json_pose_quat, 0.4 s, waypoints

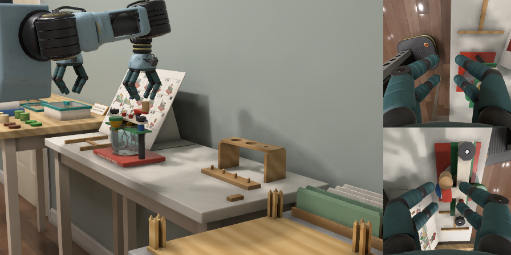R 522 16 209, -1 2 -100, -98 21 1, 35, tips 19 -26 131, 19 25 131, -19 23 131, -19 -23 131. L 400 237 221, 0 0 -100, 98 -20 0, 22, tips 19 19 131, 19 -19 131, -19 -19 131, -19 19 131. Base. Camera -625 -1356 430, 69 70 -18, 71 -71 0
{"right": {"position": [0.522, 0.016, 0.209], "rotation": [0.003, -0.628, 0.778, 0.010], "gripper": 0.035, "thumb": [0.019, -0.026, 0.131], "index": [0.019, 0.025, 0.131], "middle": [-0.019, 0.023, 0.131], "ring": [-0.019, -0.023, 0.131]}, "left": {"position": [0.400, 0.237, 0.221], "rotation": [0.000, 0.776, 0.631, -0.001], "gripper": 0.022, "thumb": [0.019, 0.019, 0.131], "index": [0.019, -0.019, 0.131], "middle": [-0.019, -0.019, 0.131], "ring": [-0.019, 0.019, 0.131]}, "base": [0.000, 0.000, 0.000]}

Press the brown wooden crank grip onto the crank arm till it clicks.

{"right": {"position": [0.481, -0.007, 0.271], "rotation": [0.000, -0.628, 0.779, 0.001], "gripper": 0.060, "thumb": [0.019, -0.038, 0.131], "index": [0.019, 0.038, 0.131], "middle": [-0.019, 0.038, 0.131], "ring": [-0.019, -0.038, 0.131]}, "left": {"position": [0.399, 0.237, 0.221], "rotation": [0.001, 0.776, 0.631, -0.001], "thumb": [0.018, 0.020, 0.131], "ring": [-0.019, 0.018, 0.131]}}
